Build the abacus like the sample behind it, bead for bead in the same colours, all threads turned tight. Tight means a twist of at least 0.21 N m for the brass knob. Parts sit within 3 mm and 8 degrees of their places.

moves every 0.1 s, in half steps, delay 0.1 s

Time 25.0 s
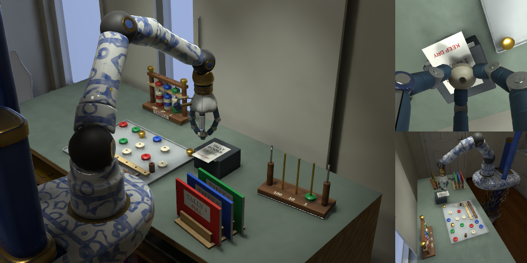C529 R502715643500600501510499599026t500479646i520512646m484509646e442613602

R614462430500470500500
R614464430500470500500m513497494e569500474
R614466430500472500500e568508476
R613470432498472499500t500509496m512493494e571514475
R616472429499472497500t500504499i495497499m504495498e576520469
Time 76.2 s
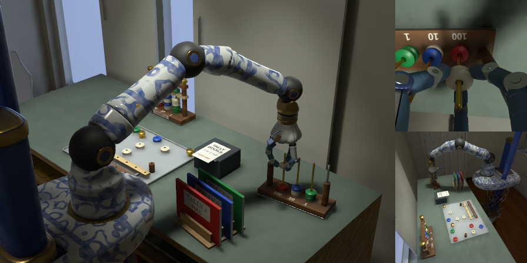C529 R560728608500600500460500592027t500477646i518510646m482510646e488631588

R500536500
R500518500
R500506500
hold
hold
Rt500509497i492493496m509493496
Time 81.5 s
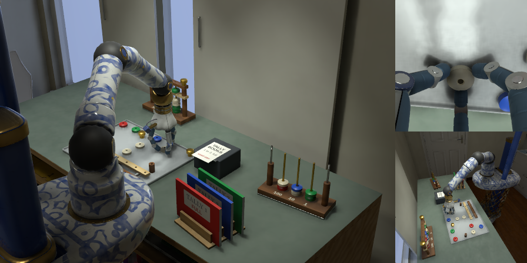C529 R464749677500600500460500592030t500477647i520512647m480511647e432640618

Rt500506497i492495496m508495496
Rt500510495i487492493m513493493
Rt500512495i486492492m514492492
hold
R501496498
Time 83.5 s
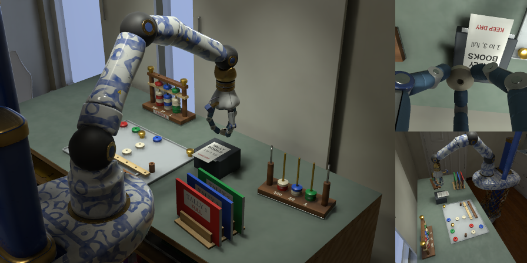C529 R519710637500600500460500592027t500478646i518511646m482510646e456612597

R604462427e559504471
R607466426e562512470
R608472424e566520470
R608484423e571530470
R608494423e576538469
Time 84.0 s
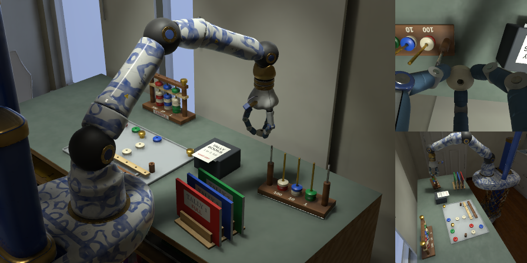C529 R546701618500600500460500592027t500478646i518511646m482510646e472614589

R608504423e580550466
R608510424i488491494e581560460
R599512431e579566456
R585514440e570568456
R562520457
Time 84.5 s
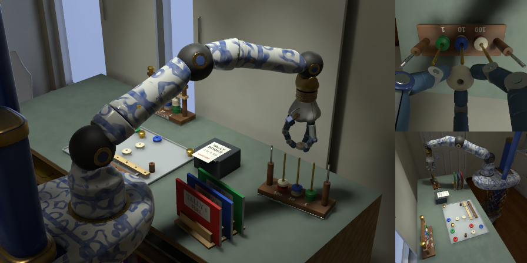C529 R575703597499600499460500592027t500478646i518510646m482510646e496632577

R538522473
R517514489
R506506497
hold
hold
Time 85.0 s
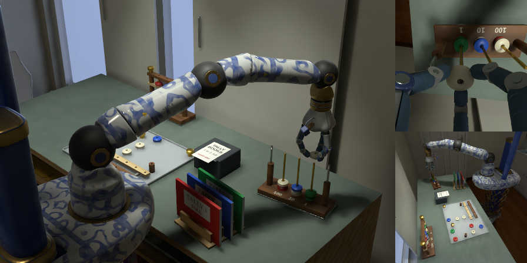C529 R580707593500600500460500592027t500478646i518510646m482510646e501638574

R499510502
R496522503
R496528503
R499526502
R499528502
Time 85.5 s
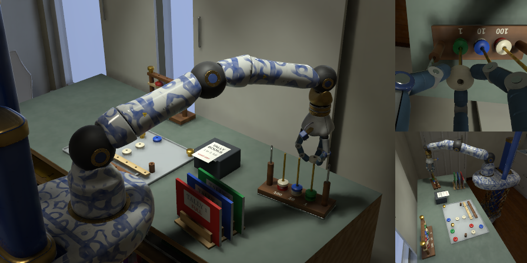C529 R579711593500600500460500592027t500478646i518510646m482510646e501639575

R500532500
R500544500
R500558500
R500566500
R500562500i489491494m511491494
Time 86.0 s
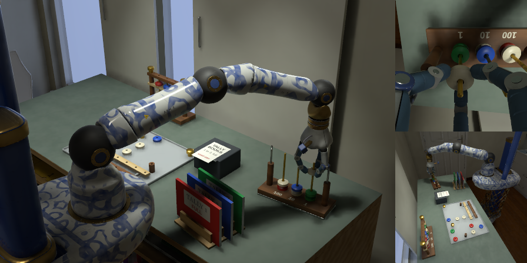C529 R579725594500600500460500592027t500478646i518510646m482510646e502644576

R500552500
R500538500
R500520500
hold
hold
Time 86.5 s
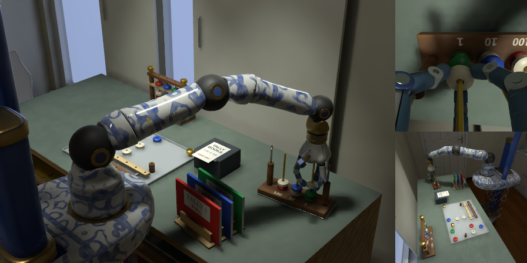C529 R580733594500600500460500592027t500478646i519510646m482510646e503648576

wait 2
R500498500t500506497i494496497m506495497
R500496500t500501500i499500500m501500500
Rt500499500i501500500m499500500
R500496500t500499500i501501500m499501500
Rt500498500i502501500m498501500
R500492500t500498500i502501500m498501500
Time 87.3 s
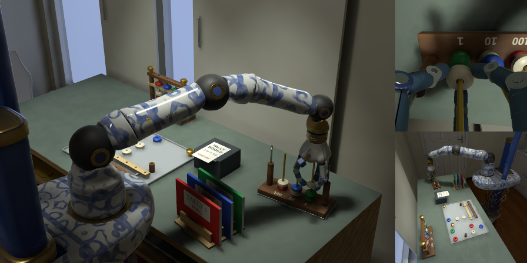C529 R580732594500600500460500592031t500475647i520511647m480511647e503648576

R498474499t500492500i508504500m492505500
R498450499t500490500i510506500m490506500
R500422500
R500402500
R498396499e489464494
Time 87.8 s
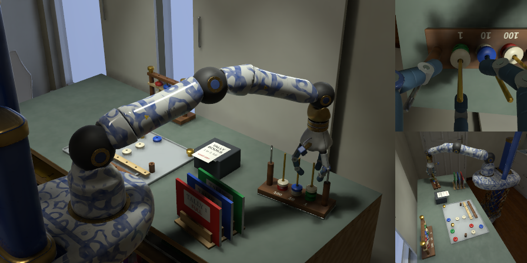C529 R580720594500600500460500592053t500465647i530517647m471517647e502643576

R495404502e490470497
R479426514e477460508
R455450528e461444522
R427474547e436432538
R406490560e420428545
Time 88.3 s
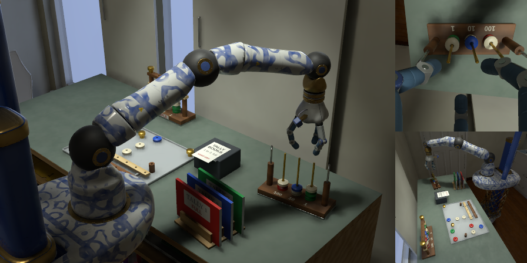C529 R571700599500600500460500592055t500464647i531518647m469517647e492627579

R392500569e415432543
R388502571e415440538
R385504572e418452533
R388506571e423462528
R388512571e428470524
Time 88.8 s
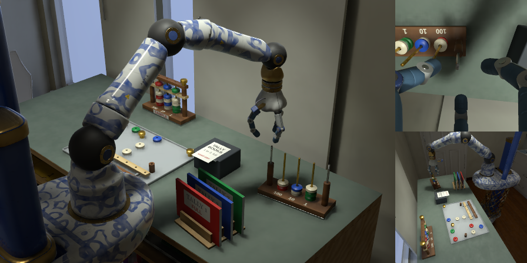C529 R546701616501600500460500592055t500464647i531518647m469517647e475614587

R388518571e432478524
R388524571e436486525
R390526572e439490524
R390530572e441496525
R390530572e444502524
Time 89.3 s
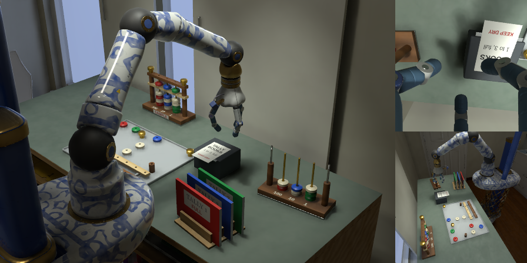C529 R514707636501600500460501592055t500464647i531518647m469517647e453608595

R391532570e445508525
R392532569e447512526
R392534569e448516529
R392536569e448522529
R392538569e450528529
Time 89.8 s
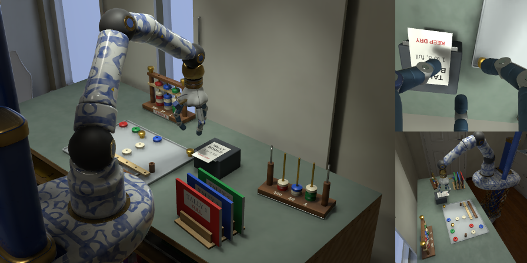C529 R486716655501600499460501592055t500464647i531518647m469517647e439612602

R391538570e450534529
R394540569e451538530
R394540569e450544532
R395542568e453548531
R398544565e459554530
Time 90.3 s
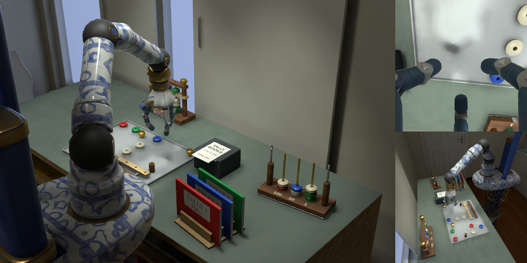C529 R458727673501600499460501592055t500464647i531518647m469517647e426623611

R408546559e462558527
R422548551e469558524
R450548532e481548519
R476544514
R495528504502502501500
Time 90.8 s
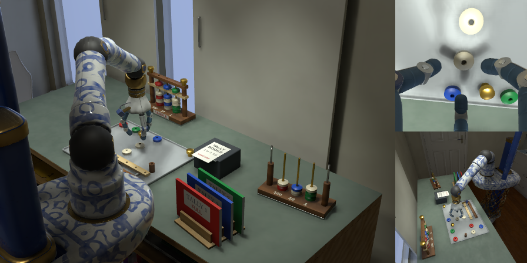C529 R442738684501600499460501592055t500464647i531518647m469517647e420635616

hold
hold
hold
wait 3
R500498500
hold
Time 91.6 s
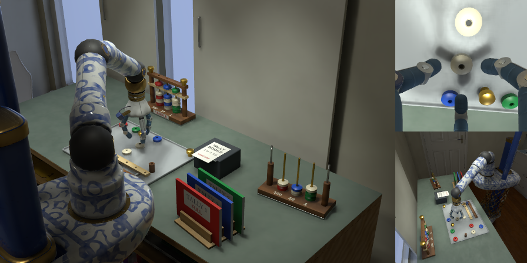C529 R441740684500600500461500592055t500464647i531518647m469517647e420637617

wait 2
R501518498t500506500i496498500m505497500
R501536498
R500544500t500506500i496498500
R498540499t500506500i496497500m505497500
R498524499t500506500i496497500m505497500
